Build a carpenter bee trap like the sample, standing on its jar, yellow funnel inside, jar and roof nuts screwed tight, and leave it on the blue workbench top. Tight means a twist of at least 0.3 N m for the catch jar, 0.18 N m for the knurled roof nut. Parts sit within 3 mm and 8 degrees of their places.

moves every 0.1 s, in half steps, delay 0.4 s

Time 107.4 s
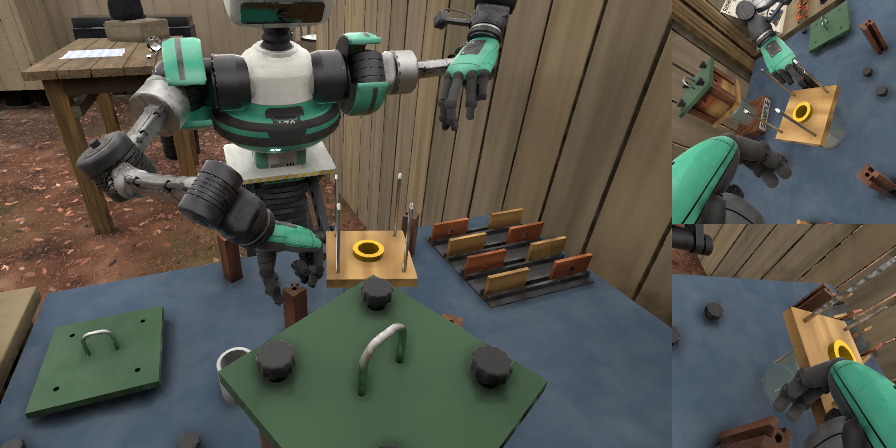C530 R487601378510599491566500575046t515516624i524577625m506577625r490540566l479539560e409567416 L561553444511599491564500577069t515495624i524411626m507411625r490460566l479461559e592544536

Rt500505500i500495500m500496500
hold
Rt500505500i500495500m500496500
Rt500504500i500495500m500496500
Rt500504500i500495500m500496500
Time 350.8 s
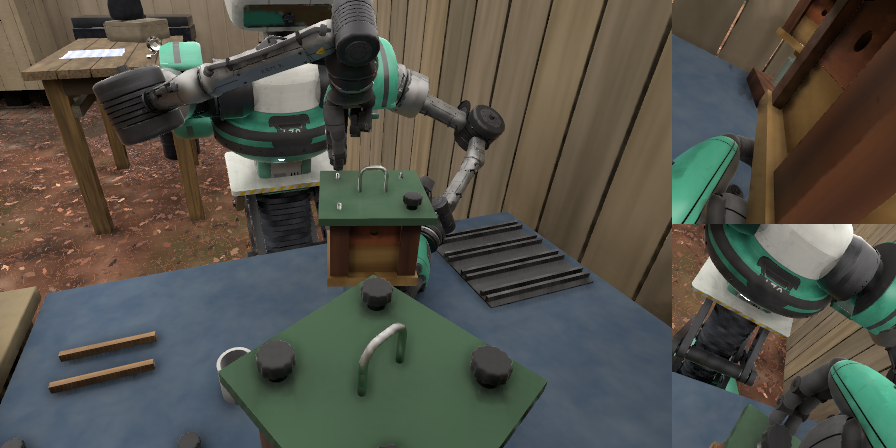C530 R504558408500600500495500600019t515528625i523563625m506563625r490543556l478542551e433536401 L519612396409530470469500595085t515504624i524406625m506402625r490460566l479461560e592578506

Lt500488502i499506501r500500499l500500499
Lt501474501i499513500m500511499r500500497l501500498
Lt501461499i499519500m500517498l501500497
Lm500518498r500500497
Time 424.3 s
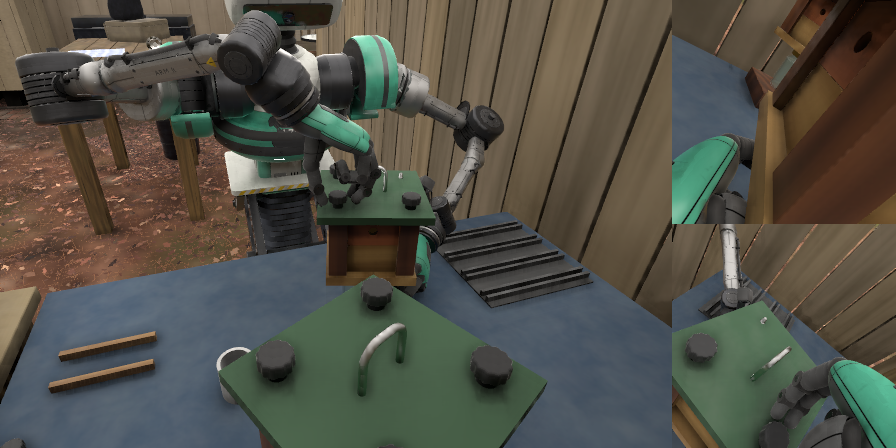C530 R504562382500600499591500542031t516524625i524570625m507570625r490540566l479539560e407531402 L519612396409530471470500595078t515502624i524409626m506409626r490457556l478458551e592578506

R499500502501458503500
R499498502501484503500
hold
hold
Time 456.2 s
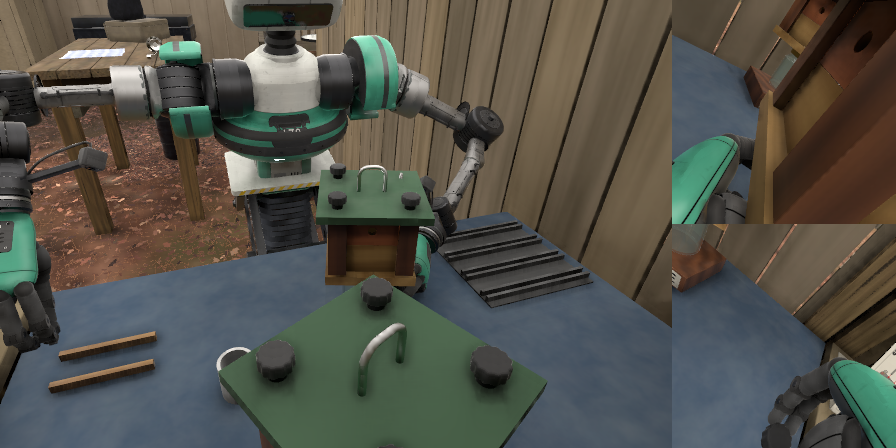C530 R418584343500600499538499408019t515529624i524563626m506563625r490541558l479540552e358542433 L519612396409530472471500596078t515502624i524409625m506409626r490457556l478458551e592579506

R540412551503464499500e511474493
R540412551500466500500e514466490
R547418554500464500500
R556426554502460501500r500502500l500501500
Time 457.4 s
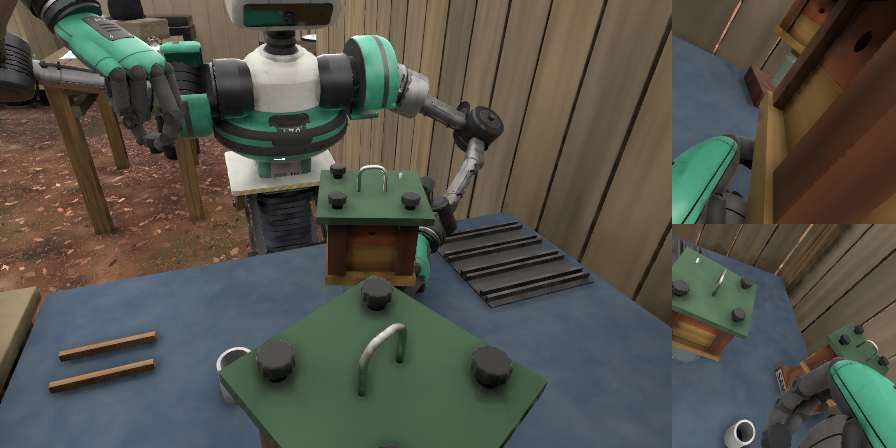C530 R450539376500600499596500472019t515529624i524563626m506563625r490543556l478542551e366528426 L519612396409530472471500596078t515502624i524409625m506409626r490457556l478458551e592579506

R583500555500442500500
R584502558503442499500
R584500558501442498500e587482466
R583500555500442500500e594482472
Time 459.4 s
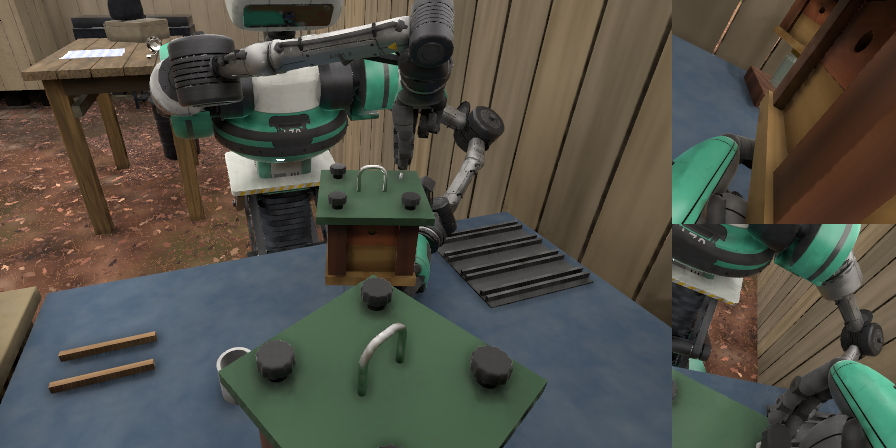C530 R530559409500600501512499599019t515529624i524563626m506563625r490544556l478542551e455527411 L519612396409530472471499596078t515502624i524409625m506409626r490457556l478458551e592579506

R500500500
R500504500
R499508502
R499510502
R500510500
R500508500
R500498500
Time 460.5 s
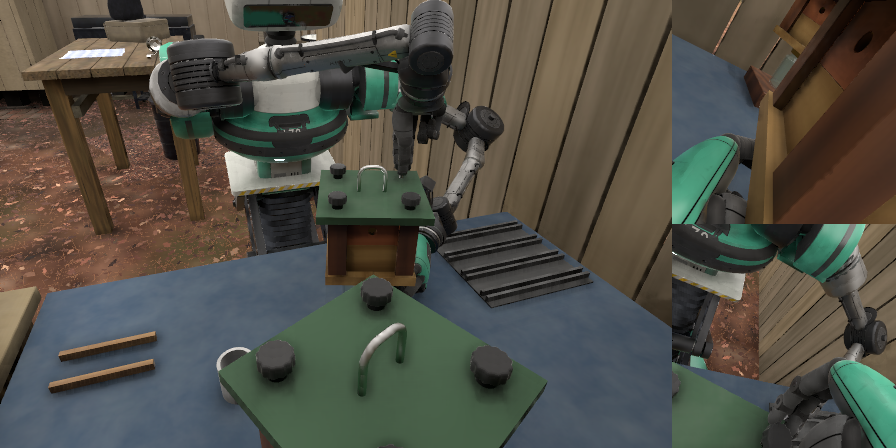C530 R530561409500600500512500599019t515529624i524563625m506563625r490544556l478542551e455528410 L519612396409530472471500596078t515502624i524409625m506409626r490457556l478458551e592579506

hold
R499496502
R499494502 Lt503464498
Rt503512497
hold
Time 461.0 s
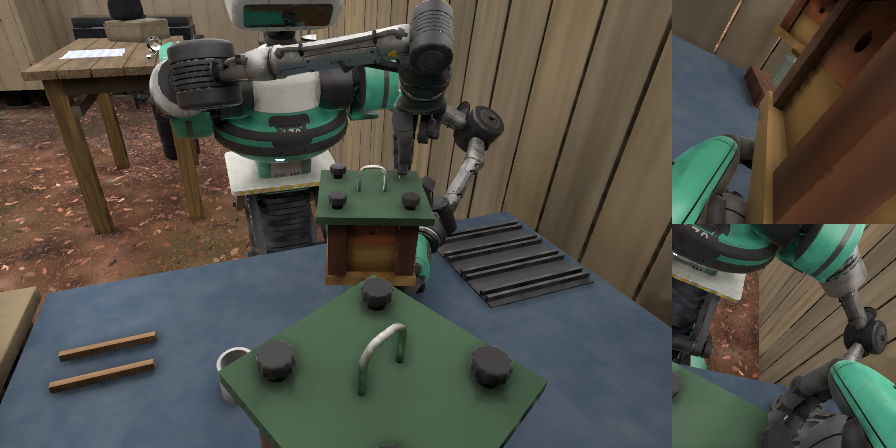C530 R530561409500600500512500599019t515529624i524563625m506563625r490544556l478542551e455528411 L519612396409530472471499596078t515502624i524409625m506409626r490457556l478458551e592579506

hold
R498498499
hold
R497502501
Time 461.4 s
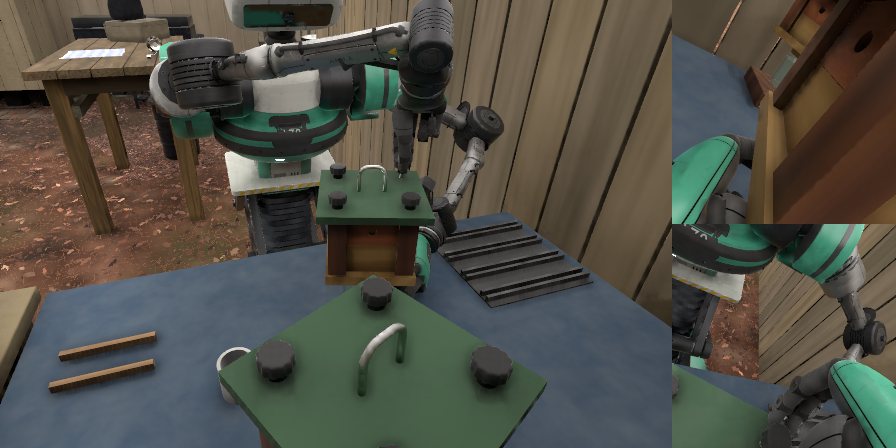C530 R530560409500600500513500599019t515529624i524563625m506563625r490544556l478542551e455528411 L519612396409530472471500596078t515502624i524409625m506409626r490457556l478458551e592579506

R497506501t501512497i499493498
R499506502
R500506500
R500506500
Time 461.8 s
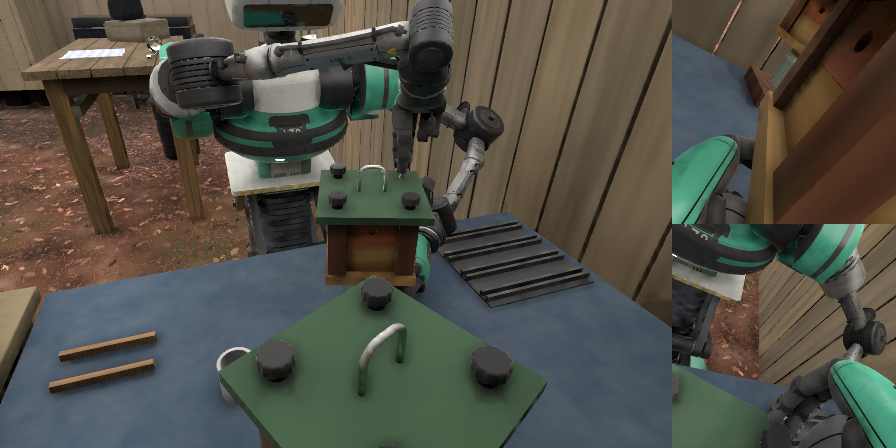C530 R530560409500600500512500599019t516529624i524563626m506563625r490544556l478542551e455528411 L519612396409530472471500596078t515502624i524409625m506409626r490457556l478458551e592579506

hold
hold
R500500500500526500500t501514496i499492498m500495498
R500500500500556500500t501517495i498490497m500493497
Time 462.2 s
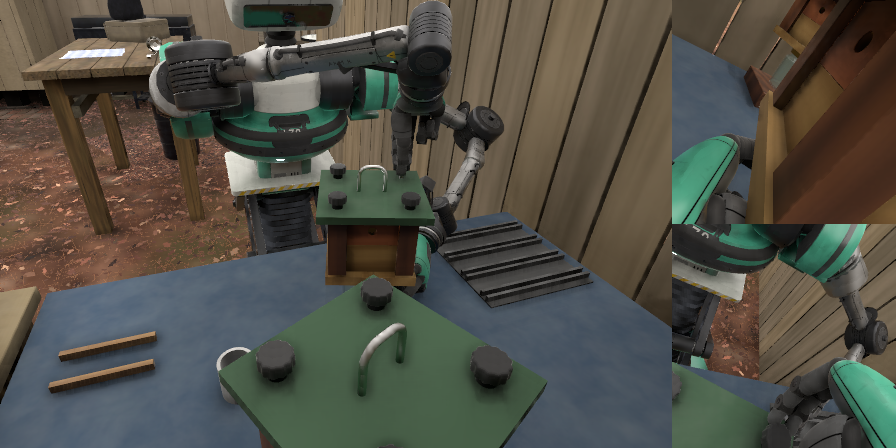C530 R530561409500600500512500599019t516529624i524563625m506563625r490544556l478542551e454529410 L519612396409530472471500596078t515502624i524409625m506409626r490457556l478458551e592579506

R498500499500584500500e406482466
R498500499501604498500
R500500500501614498500t503517495e392452489
R500500500501614498500
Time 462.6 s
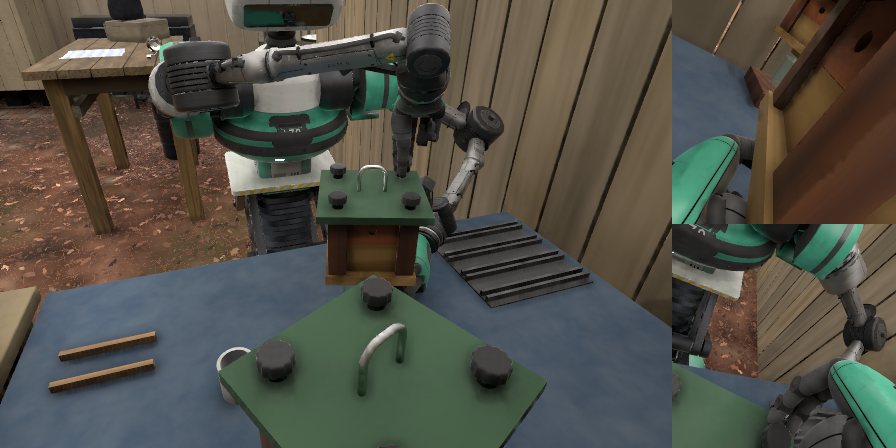C530 R530562409500600500519500598019t515529624i524563625m506563625r490544556l478542551e452529409 L519612396409530472471500596078t515502624i524409625m506409626r490457556l478458551e592579506

R502500501501612498500e432412534
R501500503501610498500
R501498503501608498500e488380585
R501498503501604498500
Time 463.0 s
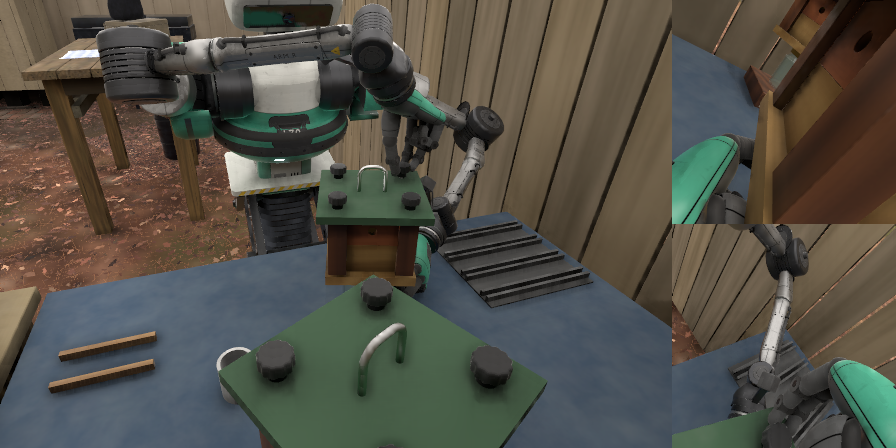C530 R530562409499600500578501562018t514529624i524563625m506563625r490544556l478542551e432523404 L519612396409530472471499596078t515502624i524409625m506409626r490457556l478458551e592579506

R499500502500604500500
R500500500500604500500e557432599
R500500500499606502500e562476554
R501500498499612502500e568510510
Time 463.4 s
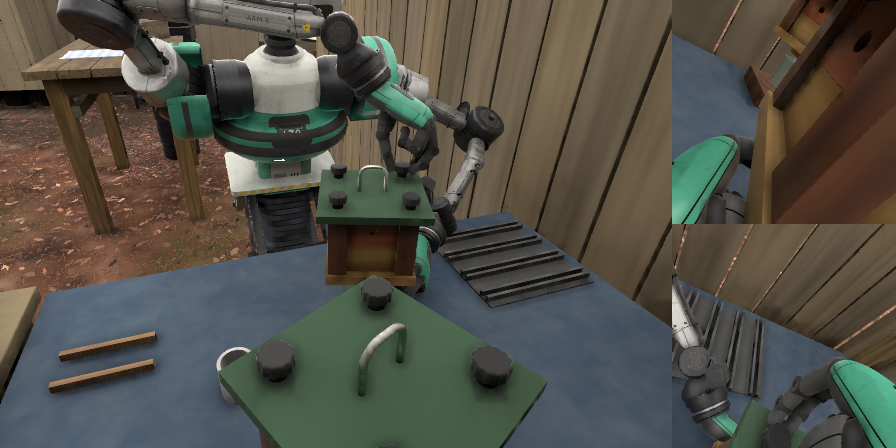C530 R530562409499600500599501486019t514529624i524563625m506563625r490544556l478542551e423501416 L519612396409530472471499596078t515502624i524409625m506409626r490457556l478458551e592579506

R501500498499614502500e578536482
R500500500499616502500e585558465
R500502500499616502500e592578459
R500502500499616502500e594596460
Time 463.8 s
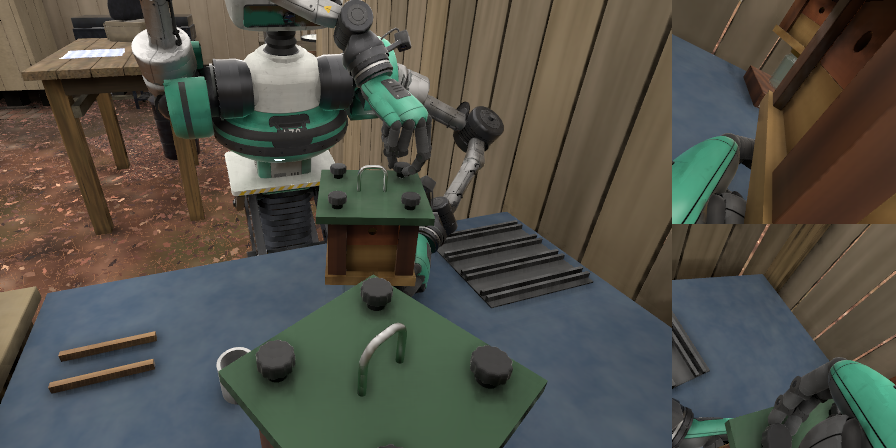C530 R530562409500600501561501421018t514529624i524563625m506563625r490544556l478542551e433487434 L519612396409530472471500596078t515502624i524409625m506409626r490457556l478458551e592579506

R497502501501604503500e584598469
R497502501503584503500
R497502501501556503500
hold
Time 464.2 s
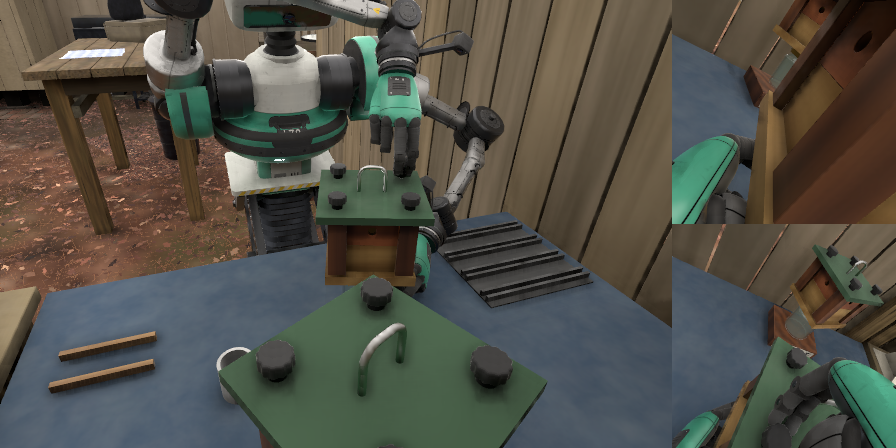C530 R530562408501600500482500402019t514529624i524563625m506563625r490544556l478542551e450498428 L519612396409530472471499596078t515502624i524409625m506409626r490457556l478458551e592579506

R497500501502506501500
hold
hold
R500502500t502509498i499495499m500497499
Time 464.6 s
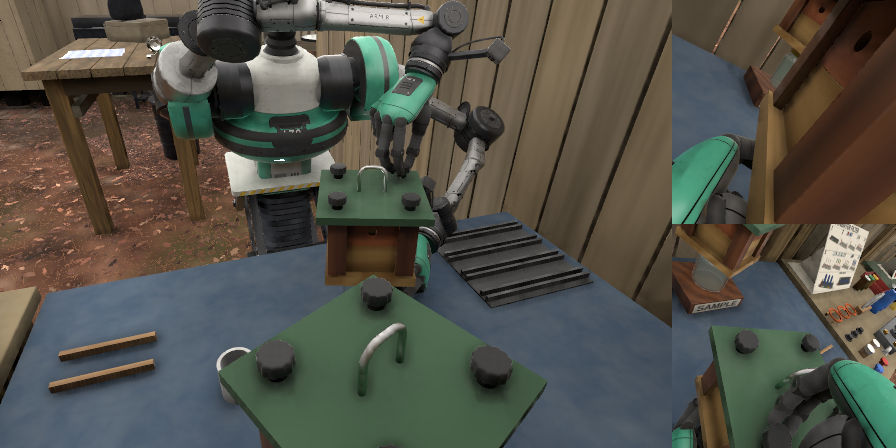C530 R530562408500600499429500430018t514529624i524562625m506563625r490544556l478542551e463511425 L519612396409530473471499596078t515502624i524409625m506409626r490457556l478458551e592579506

R500502500499496502500t500501500i500499500m500499500
R498502499500476500500t500499500i500501500m500501500
R498502499500448500500t500499500i500502500m500502500
R498500499500418500500t500499500i500503500m500503500e440490459
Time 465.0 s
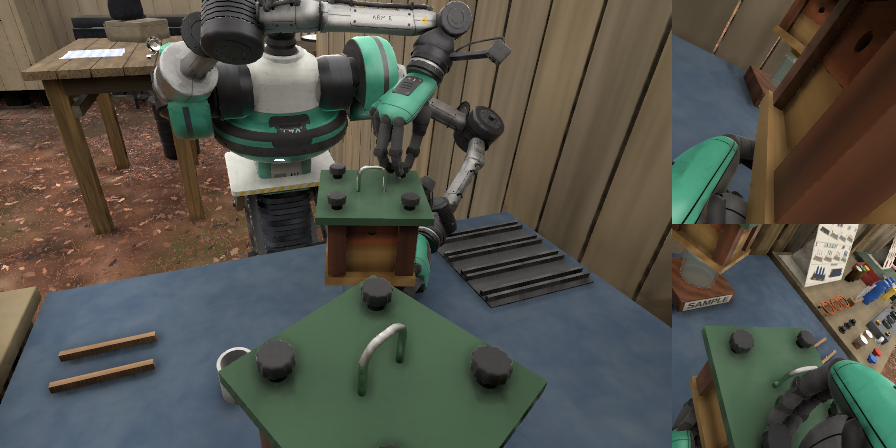C530 R530562408500600500427500432018t514529624i524562625m506563625r490544556l478542551e464512426 L519612396409530472471499596078t515502624i524409625m506409626r490457556l478458551e592579506

R498498499500396500500t500498500i500503500m500503500
R498498499500388500500t500497499i500505500m500504500r500498503l501498502
R500500500500386500500m500504500r500499503l500499503
R502498501500384500500r500498506l501498506e405522451
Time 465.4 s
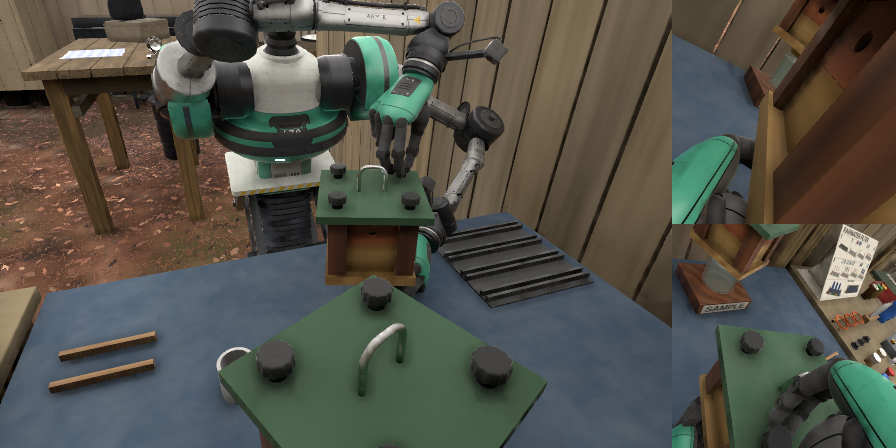C530 R530562408500600500441500419023t514526625i524564626m506564625r490544556l478542551e460510423 L519612396409530472471500596078t515502624i524409625m506409626r490457556l478458551e592579506

R500498500501384498500t500500501
R500498500501386498500t500501501r500500504l500500503e419548458
R501498498501386498500r500500502l500500502
R501498498501388498500r500500502
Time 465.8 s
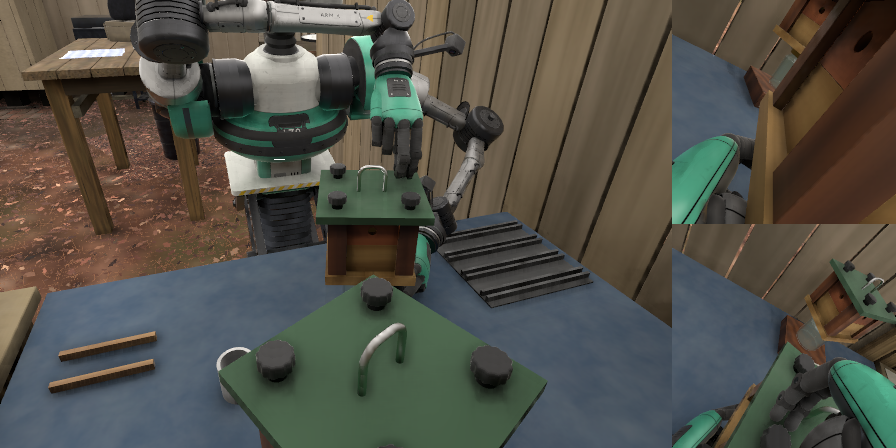C530 R530562408499600500516500401030t515523624i524569626m506568625r490542558l478540553e442511413 L519612396409530472471500596078t515502624i524409625m506409626r490457556l478458551e592579506

R501500498501390498500
R501500498501390498500r500499501l501500501
R503500499503390499500m500500501r500499501e531560489
R502498501503390499500
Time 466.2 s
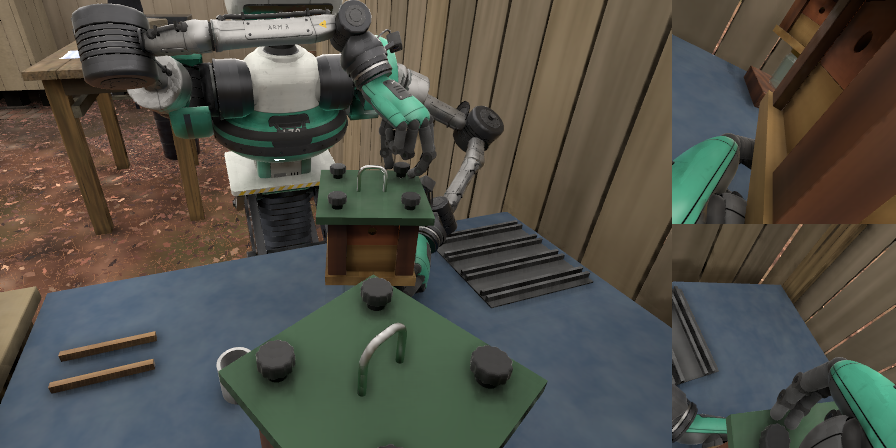C530 R530562408499600500584501446031t515523625i524569626m506570625r490541564l478540558e426520404 L519612396409530472471500596078t515502624i524409625m506409626r490457556l478458551e592579506

R501498503503388499500r500500501e575528508
R499500502500386500500
R499498502500386500500
R501500504502402501500e596478541
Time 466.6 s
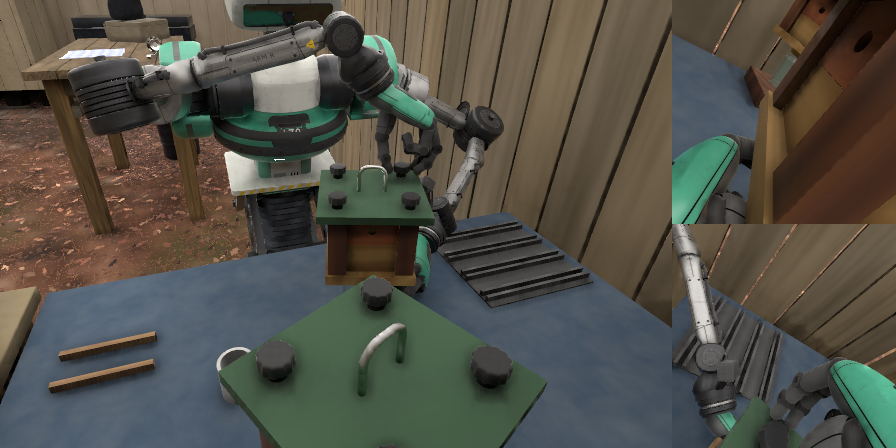C530 R530562408499600499597501524031t515524625i524569626m506570625r490540565l479539559e427535400 L519612396409530472471500596078t515502624i524409625m506409626r490457556l478458551e592579506

R501500504500424500500e573458539
R497498501497454501500
R498498499499482502500
hold
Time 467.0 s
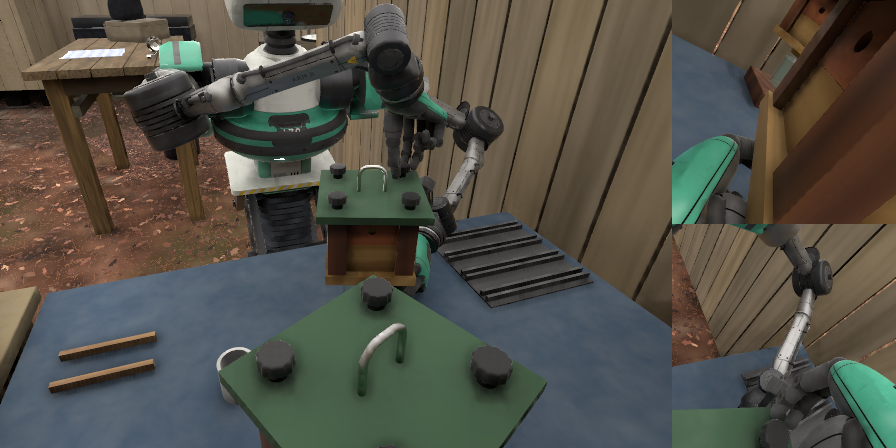C530 R530562408501600500548500588031t515524625i524569626m506570626r490540566l479539559e445539404 L519612396409530472471500596078t515502624i524409625m506409626r490457556l478458551e592579506

hold
R499500502t500504500i500498500m500498500e498494499
Rt500507500i500494500m500494500e496486501
R499500502
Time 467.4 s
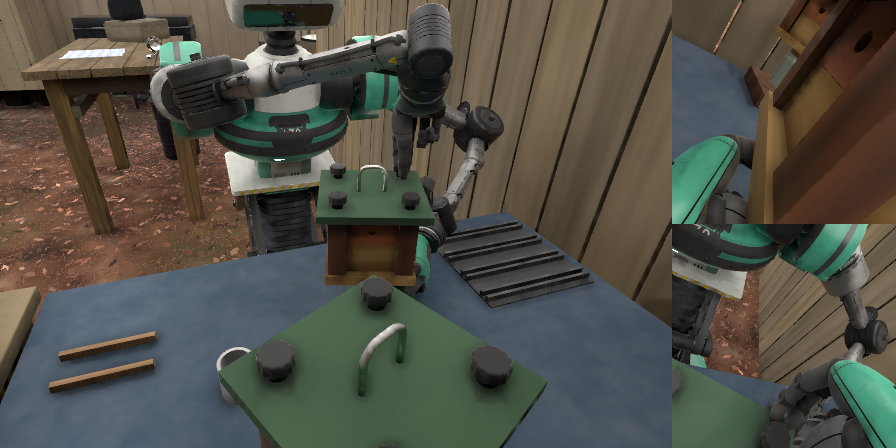C530 R530562409500600500512500599031t515524625i524569626m506570626r490540566l479539559e455534409 L519612396409530472471500596078t515502624i524409625m506409626r490457556l478458551e592579506

Rt500506500i500494500m500494500
Rt500501499i500499499m500494499
R500500500500506500500t501505498i500497499m500498499
R500502500500526500500t501513497i499494499m500496498r500500498l500500499
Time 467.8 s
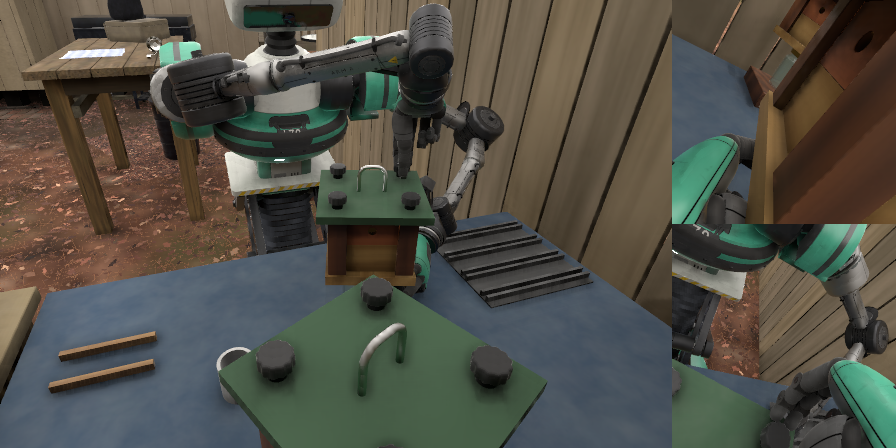C530 R530562409500600500512500599025t515527625i524567626m506567626r490540566l479539559e455532409 L519612396409530472471500596078t515502624i524409625m506409626r490457556l478458551e592579506

R500500500500552500500t502519495i499492498m500494497r500500497l500500497
R499500497500580500500t502515496i499493498m500494498e413494464
R499500497500602500500t503516495i499492497m500493497r500500497l501500497
R498498499501612498500t503517495r500500497e389466480
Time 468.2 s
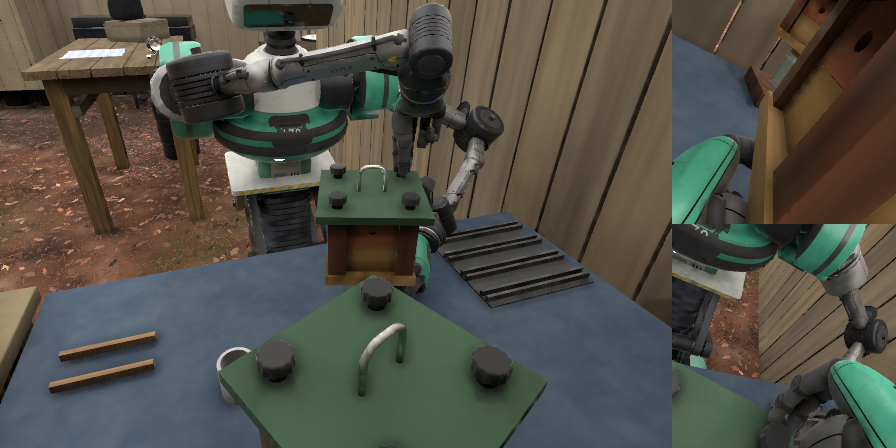C530 R530562409500600500513500599021t514528625i524565626m506563626r490540566l479539559e455532409 L519612396409530472471500596078t515502624i524409625m506409626r490457556l478458551e592579506

R500500500501614498500t503519494i498490497m499492496l501501498
R500500500501610498500r500500497l500500498
R499498502501606498500m499492497l500500498e449414532
R499498502501604498500r500501497l500500498
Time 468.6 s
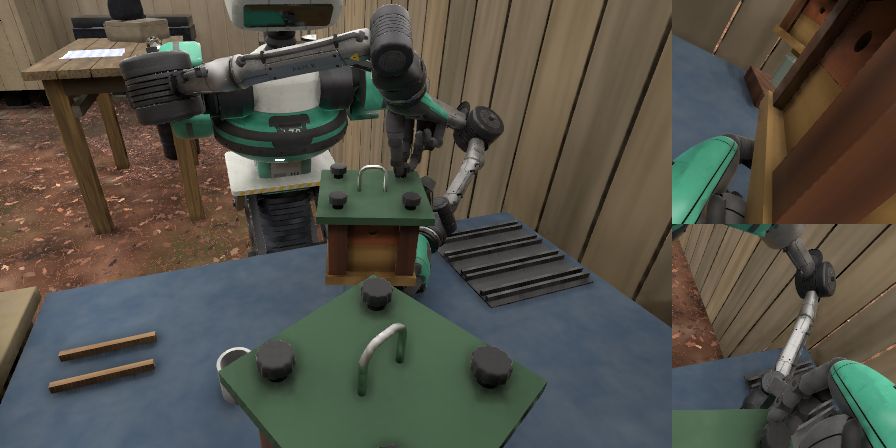C530 R530562408499600499563501577018t514530625i524564626m507563625r490540563l479539556e438531403 L519612396409530472471500596078t515502624i524409625m506409626r490457556l478458551e592579506

R499498502500604500500
R499498502500608500500e528400575
R500500500500612500500t504519494r500501498l500501499e549426567
R500500500500614500500e569462546
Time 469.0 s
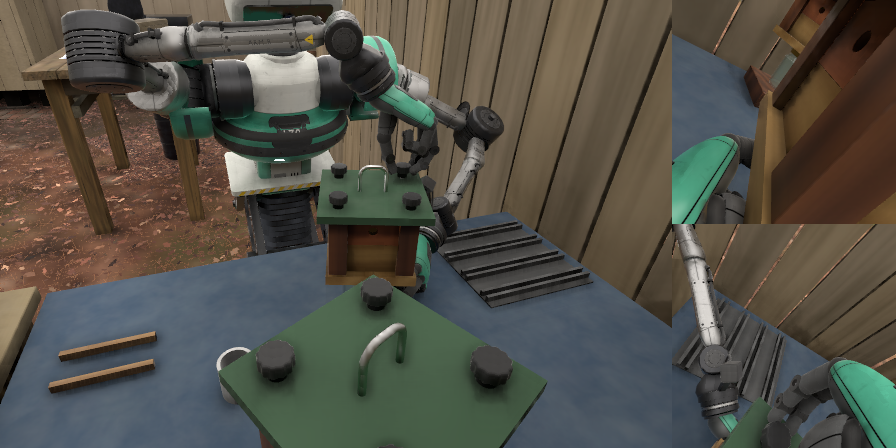C530 R530562408499600500600501507018t514530625i524564625m506563625r490540559l479540554e422517405 L519612396409530472471499596078t515502624i524409625m506409626r490457556l478458551e592579506

R500500500499616502500e583486534
R500500500499616502500r499501499l500501499 Lt504464499i498519500
R499500502499616502500e599530514
R499500502499616502500e601572483
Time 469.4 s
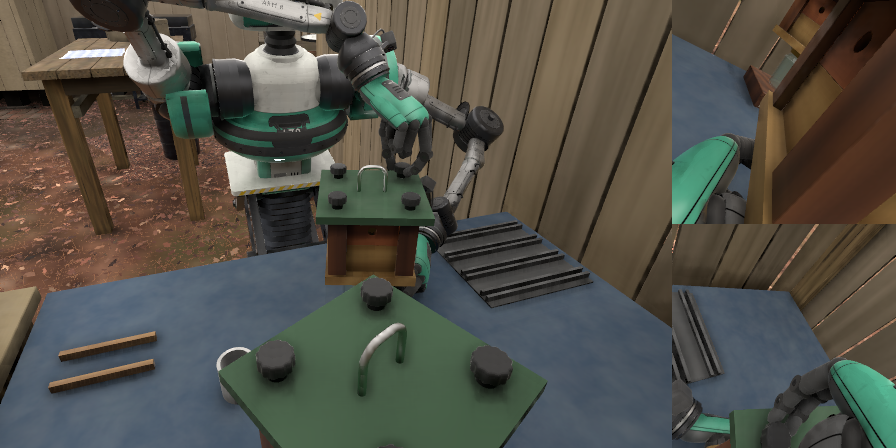C530 R530562408500600501575501434018t514530625i524564625m506563625r490541557l479540552e427498419 L519612396409530472471499596078t515502624i524409625m506409626r490457556l478458551e592579506

R500502500501616503500e599588482
R497502501501602503500
R498502506501582503500
R499502504501552503500
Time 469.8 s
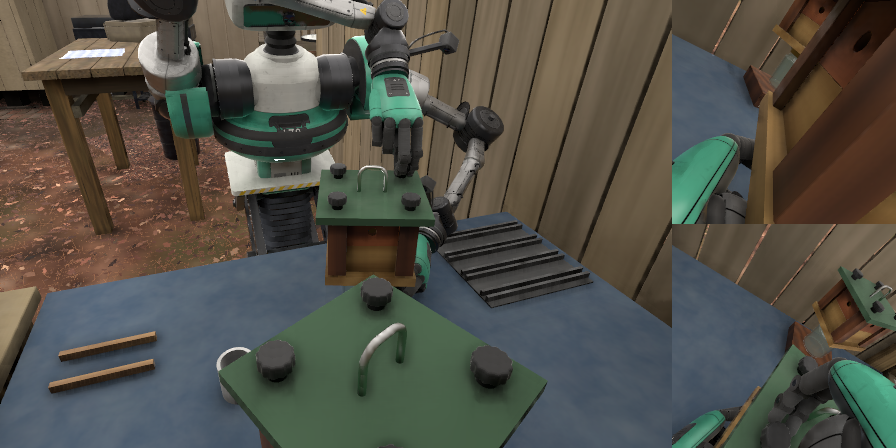C530 R530562408501600500501500400018t514530625i524564625m506563625r490542556l478542551e444498425 L519612396409530472471500596078t515502624i523409625m506409626r490457556l478458551e592579506

R497502501501524503500
R497500501502506501500
hold
Rt504518494m500493497r500501500
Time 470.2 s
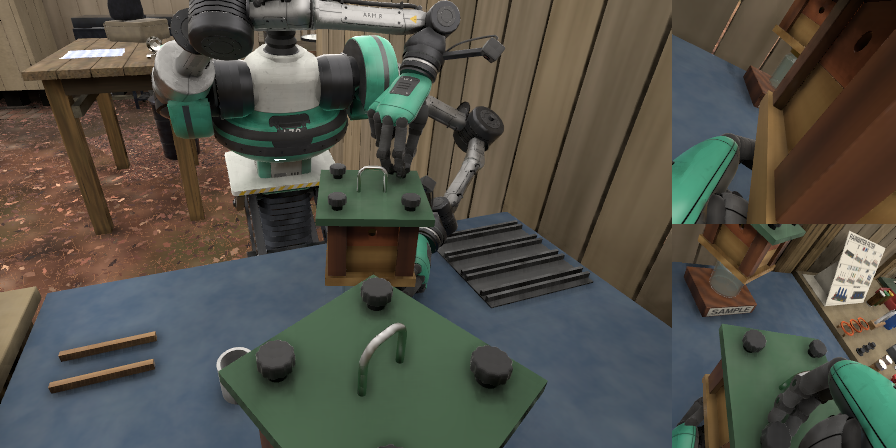C530 R530562409501600499434500425018t514530625i524564625m506563625r490542556l478542551e461511424 L519612396409530472471500596078t516502625i523409626m506409626r490457556l478458551e592579506

Rt502509498i499496499m500497499
Rt499500500i500501500m499500500r500499500
R498500499500484500500t500499500m500501500r500499500e492488499
R498502499500460500500t500499500i500502500m500502500 Lt502465498
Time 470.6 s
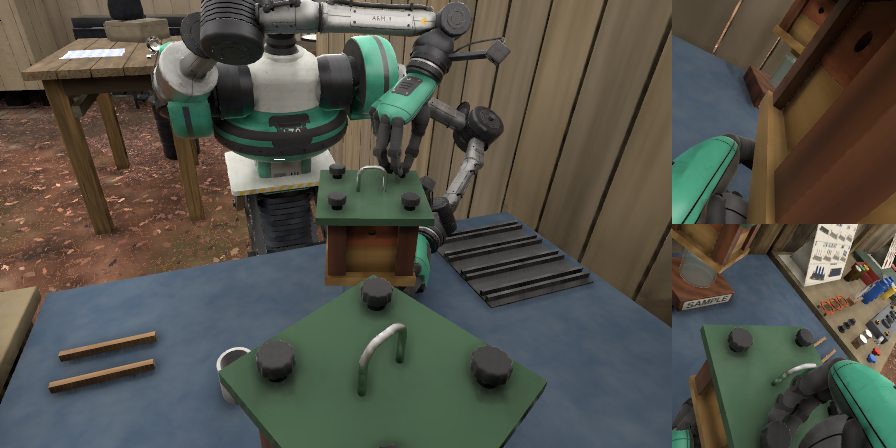C530 R530562409500600500427500432018t514530625i524564625m506563625r490543556l478542551e463512425 L519612396409530472471500596078t516502625i523409626m506409626r490457556l478458551e592579506

R499500497500430500500t500499500i500502500m500503500
R499500497500404500500t500498500i500504500m500504500e430496451
R498498499500390500500t500496499i500504500m500505500r500499502l500499501
R500498500500386500500t501496499r500499506l501498505
R500498500500384500500t501498499m501502500r500499505l500499504
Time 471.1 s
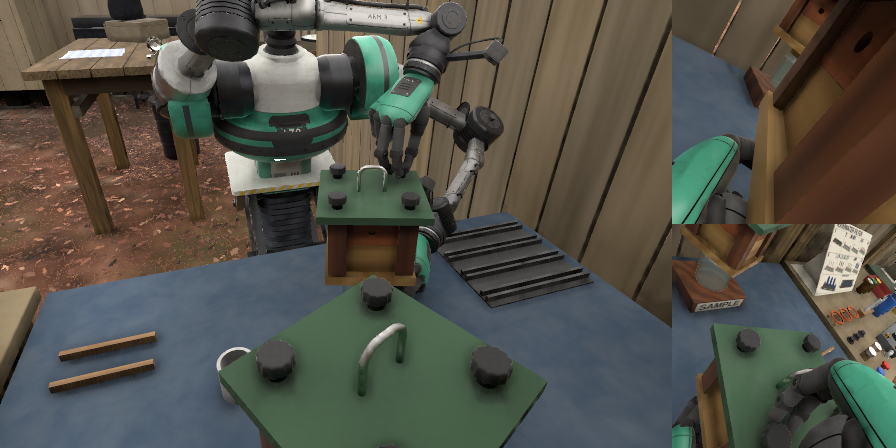C530 R530562409500600500437500423022t514527625i524565625m506564625r490542556l478542551e461510424 L519612396409530472471500596078t515502624i523409626m506409626r490457556l478458551e592579506

R502498501500384500500t501500500l500499503e408530452
R502498501501386498500r500500502l501498503
R500498500501386498500r500500502
R501500498501388498500r500500502l501499502e442566466
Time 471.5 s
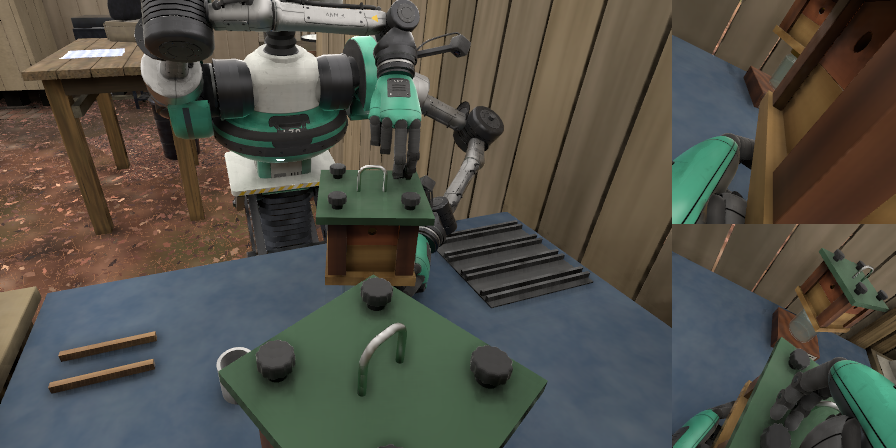C530 R530562408499600500507500400031t514523624i524570625m506569625r490541558l478541553e444510414 L519612396409530472471500596078t515502624i523409626m506409626r490457556l478458551e592579506

R501500498501390498500r500500502l500500502
R503498499501390498500r500500502
R503498499503390499500r500500502l500501501
R503500499503390499500r500500502l500501501e549558493
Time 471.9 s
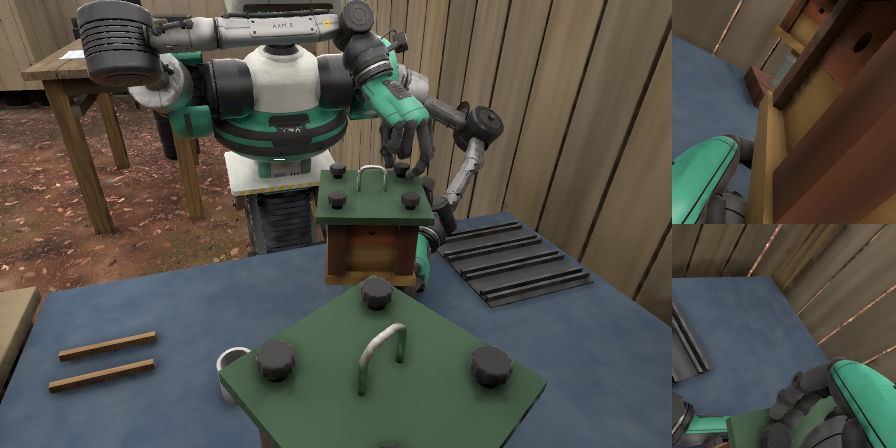C530 R530562409498600500580501440032t515523624i524570626m506570625r490541562l479538557e427519405 L519612396409530472471500596078t515502624i523409626m506409626r490457556l478458551e592579506

R502500501503388499500e568534504
R501500503503386499500
R501500503500386500500e601506527
R499500502500394500500
